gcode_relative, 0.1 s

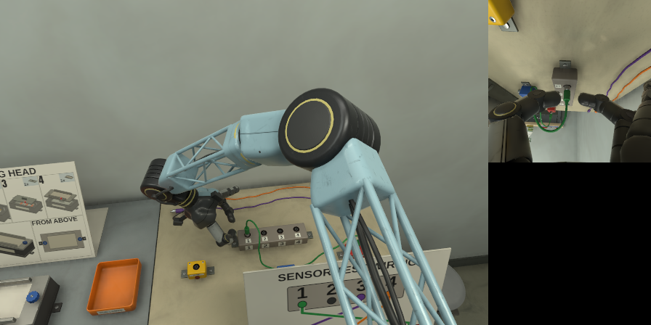R 721 231 924, 2 -59 -81, 100 6 -1, 27, tips 0 -26 158, 30 124 157, 0 24 160, -30 124 158. Base. Camera 169 183 1719, 72 1 -69, -3 -100 -4

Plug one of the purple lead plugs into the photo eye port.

G91 G1 X2.2 Y24.2 Z4.1 A6.5 B1.8 C-0.7 S27.6
